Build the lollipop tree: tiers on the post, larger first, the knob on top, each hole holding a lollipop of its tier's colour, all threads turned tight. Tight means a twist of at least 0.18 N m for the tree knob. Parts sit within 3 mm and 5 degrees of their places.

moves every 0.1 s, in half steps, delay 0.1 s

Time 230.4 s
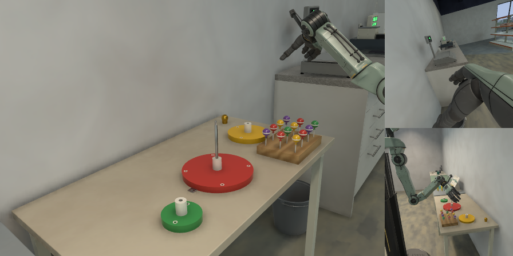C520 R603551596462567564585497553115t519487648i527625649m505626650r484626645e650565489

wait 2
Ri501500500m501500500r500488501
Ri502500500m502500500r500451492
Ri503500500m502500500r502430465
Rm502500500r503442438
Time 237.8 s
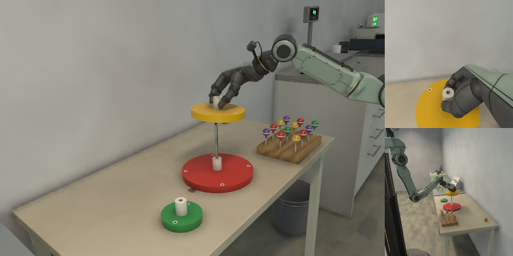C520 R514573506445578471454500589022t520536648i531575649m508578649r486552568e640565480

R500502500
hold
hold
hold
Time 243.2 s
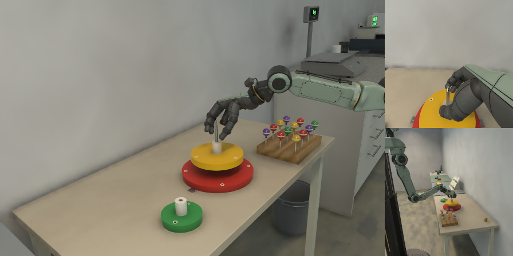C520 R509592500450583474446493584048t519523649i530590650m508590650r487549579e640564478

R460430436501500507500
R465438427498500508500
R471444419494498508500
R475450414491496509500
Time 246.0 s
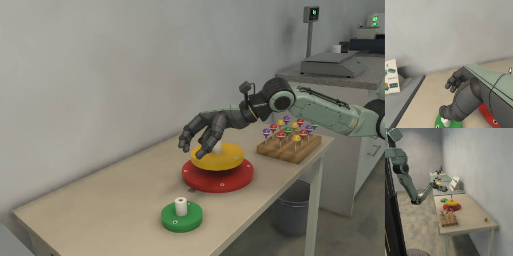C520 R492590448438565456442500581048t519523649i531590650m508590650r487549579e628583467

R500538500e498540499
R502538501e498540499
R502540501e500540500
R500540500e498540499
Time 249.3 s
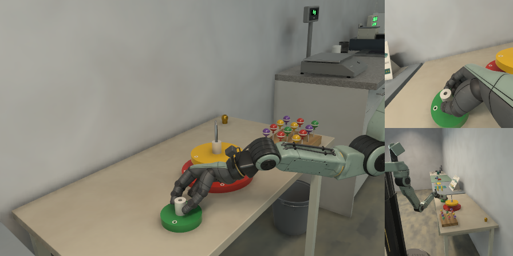C520 R483625441438564455442500581027t519531649i531576650m508578650r487549579e620607463

Rt502523494i499491497m500492497
R502496501t502523494m499491497r500500496
R504478506500504500500t502523494i498489497r500500497
R507458517500506500500m499490496r500500497
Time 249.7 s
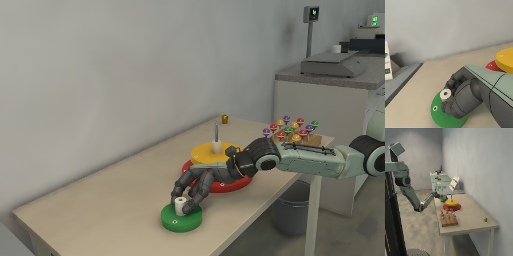C520 R483625441438564456442500582024t519534648i531576650m508578650r487549575e620607463

R516438535500508500500r500500497
R524426552501510498500r500501497
R525420562500510500500
R528420565500510500500r500501497
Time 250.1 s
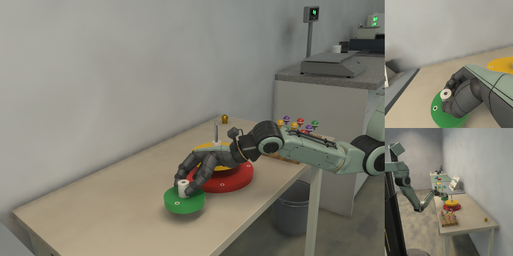C520 R487610450435565460448501585024t519534649i530576650m508578650r487549572e621607465

R529422568500512500500
R527424567500512500500r500501497
R529426568501512498500
R531426569501512498500
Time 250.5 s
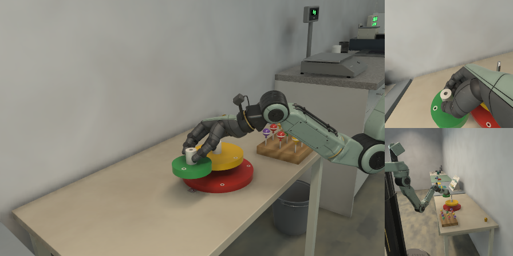C520 R493593465432565466456501590024t519534649i530576650m508578650r487550568e619607469

R532428571500512500500
R533432574500512500500
R537440578502512501500
R541448580502510501500
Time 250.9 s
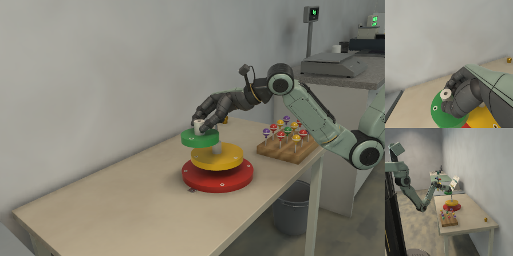C520 R499580479429565471463501593024t519534649i530576650m508578650r487551568e616605472

R543464584500510500500
R544480582501512498500
R537500565501510498500
R524514541500506500500
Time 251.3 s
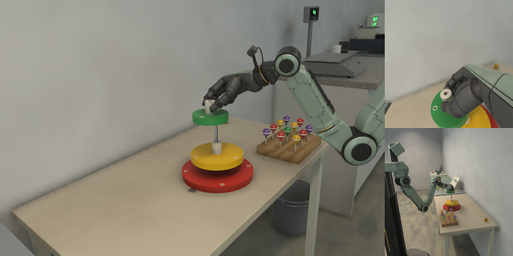C520 R510571499427565478472500596024t519534649i530576650m508578650r487551568e617606479

R511512519
hold
hold
hold
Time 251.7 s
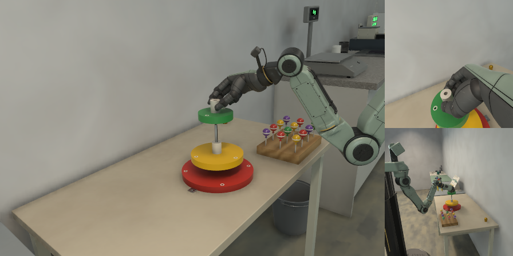C520 R512573503427565479473500596024t519534649i530576650m508578650r487551568e619607480

hold
hold
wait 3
R501506498
R501512498
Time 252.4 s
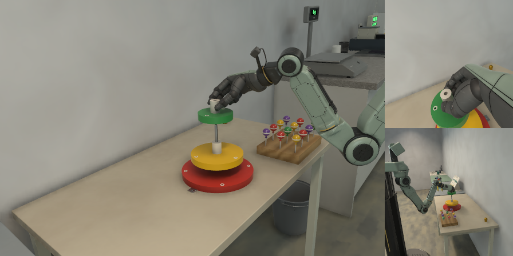C520 R512574503427565479473500596024t519534649i530576650m508578650r487551568e619607480

R501514498
R500512500
R502512501
R502512501
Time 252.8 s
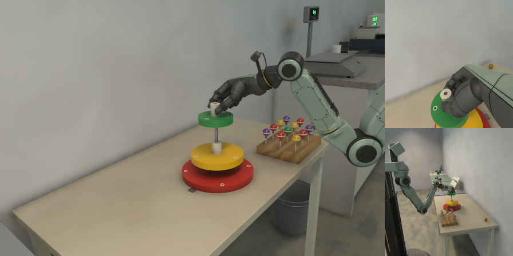C520 R513577503427565479473500596024t519534649i530576650m508578650r487551568e622608479

hold
hold
hold
R500512500
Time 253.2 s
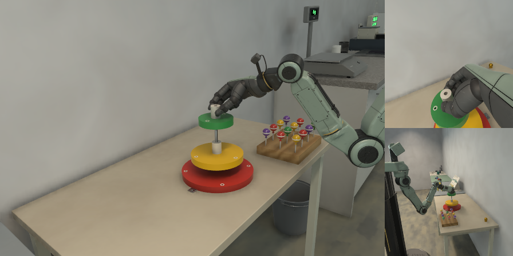C520 R513578503427565479473500596024t519534649i530576650m508578650r487551568e622608479

R500526500501498498500
R500538500501496498500
R500546500
R501550498
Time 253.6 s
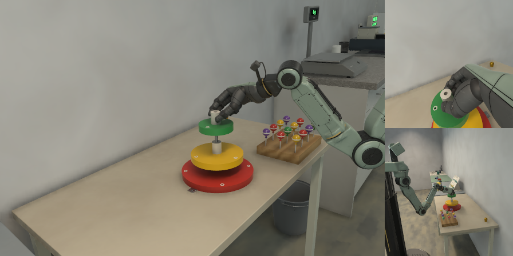C520 R512586503428565478472500596024t519534649i530576650m508578650r487551568e628611479

R501550498
R500538500
R502522501
R502510501
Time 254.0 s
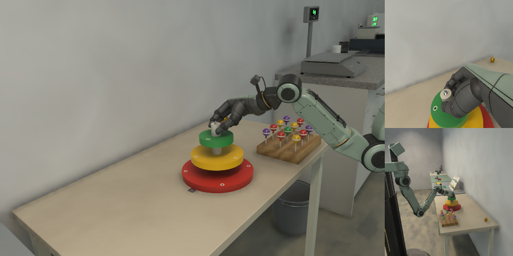C520 R512594503427565478472500596024t519534649i530576650m508578650r487551568e633613478

hold
R500502500
hold
Rt501516495i499491497m500493497r500501500
Rt500506499i500497499m500497499
Rt500499500i500501500m500501500r500499500
Rr500499500
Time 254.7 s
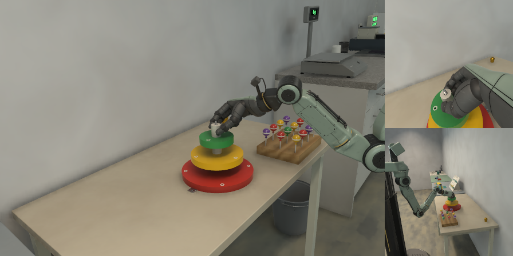C520 R513594503427565478472500596025t519533649i531577650m508578650r486551568e633613478

Ri500501500m500501500
Rt500499500i500501500m500501500
Rt500497500i500503500m500503500
Rt500493500i499508500m500507500r500499503
Rt500492500i500510500m500509500r500499506
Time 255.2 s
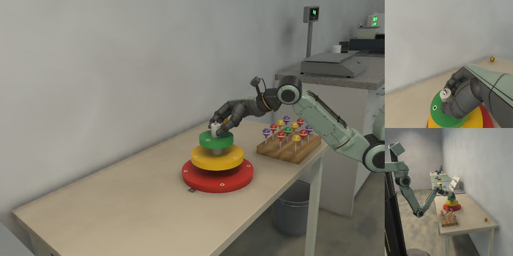C520 R513595503427565478472500596032t519530649i531580651m508581650r487550568e633613478

Rt500495500r500498509
Rr500499507
Rr500500505
R502498501r500500503
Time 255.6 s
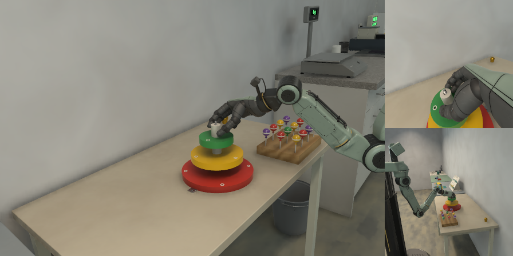C520 R513595503427565478472500596046t519524649i531589651m508589650r487548577e633613478

R510490503m500499500
R518484509503500499500
R525484526504498493500
R530490548506494487500
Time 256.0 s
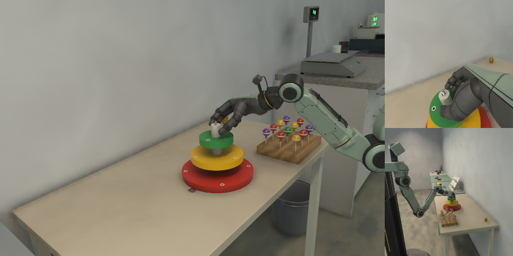C520 R515592504428566479471499596046t519523649i531589651m508589650r487548579e633613479

R527500571509492482500
R526506588511492478500
R519508596511492478500
R515512597511492478500
